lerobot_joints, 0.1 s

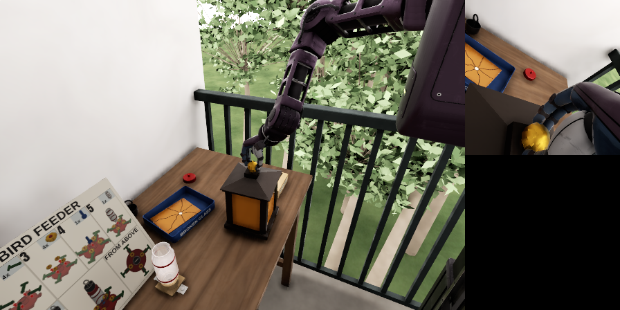R joints 82 31 -140 107 -160 63 -46, 453 -156 994, 0 0 -100, 96 -29 0, 28, tips 13 19 104, 20 59 105, 6 59 105, -8 34 55, -18 33 50. Torso joints 920. Base. Camera 131 436 1450, 47 -71 -53, -84 -54 -4
{"j1.pos": 82.3, "j2.pos": 31.3, "j3.pos": -139.6, "j4.pos": 107.0, "j5.pos": -159.7, "j6.pos": 63.3, "j7.pos": -46.1, "grip.pos": 35, "thumb_x.pos": 12.8, "thumb_y.pos": 18.7, "thumb_z.pos": 104.2, "index_x.pos": 20.1, "index_y.pos": 59.2, "index_z.pos": 105.1, "middle_x.pos": 5.6, "middle_y.pos": 59.0, "middle_z.pos": 105.3, "ring_x.pos": -8.5, "ring_y.pos": 33.9, "ring_z.pos": 55.3, "little_x.pos": -18.1, "little_y.pos": 32.7, "little_z.pos": 50.0, "t1.pos": 920.4, "forward.pos": 0.0, "left.pos": 0.0, "turn_left.pos": 0.0}

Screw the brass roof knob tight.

{"j1.pos": 80.5, "j2.pos": 31.5, "j3.pos": -136.4, "j4.pos": 106.5, "j5.pos": -157.1, "j6.pos": 66.6, "j7.pos": -45.8, "grip.pos": 13, "thumb_x.pos": 12.8, "thumb_y.pos": 22.7, "thumb_z.pos": 104.2, "index_x.pos": 20.1, "index_y.pos": 55.2, "index_z.pos": 105.1, "middle_x.pos": 5.6, "middle_y.pos": 54.0, "middle_z.pos": 105.3, "ring_x.pos": -8.6, "ring_y.pos": 33.6, "ring_z.pos": 55.1, "little_x.pos": -17.5, "little_y.pos": 32.6, "little_z.pos": 49.3, "t1.pos": 919.9, "forward.pos": 0.0, "left.pos": 0.0, "turn_left.pos": 0.0}
